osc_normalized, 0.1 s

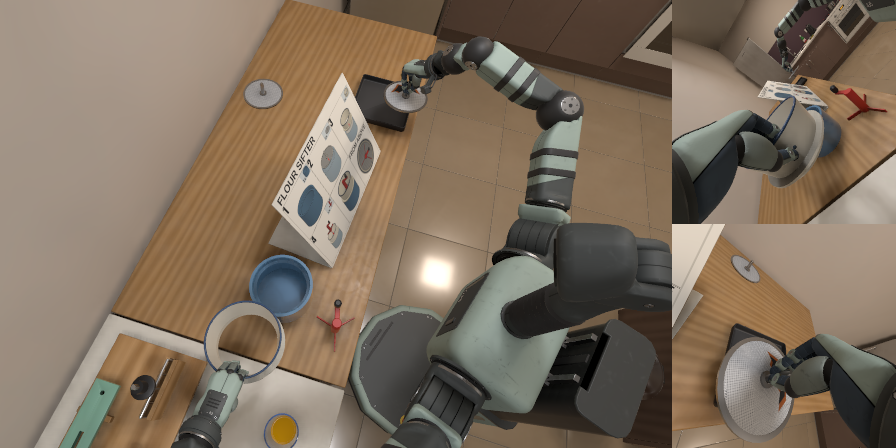R 564 -476 161, 3 0 -100, 97 -22 3, 0, tips 13 33 104, 18 41 105, 3 49 106, -10 39 102. L 399 385 202, 13 -33 -93, -34 87 -36, 0, tips 12 -34 104, 17 -44 105, 2 -42 104, -10 -42 102. Base. Camera 275 319 957, 21 -36 -91, -79 -61 5

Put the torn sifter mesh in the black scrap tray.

[0.099, -0.060, -0.091, 0.003, -0.002, -0.042, 1.00, 0.000, 0.000, 0.000, 0.001, -0.005, -0.006, 0.000, 0.000, 0.000, 0.000, 0.000, 0.000, 0.001, -0.002, 0.001, 0.000, 0.000, 0.000, 1.00, 0.000, 0.000, 0.000, 0.000, 0.000, 0.000, 0.000, 0.000, 0.000, 0.000, 0.000, 0.000, 0.000, 0.000, 0.000]
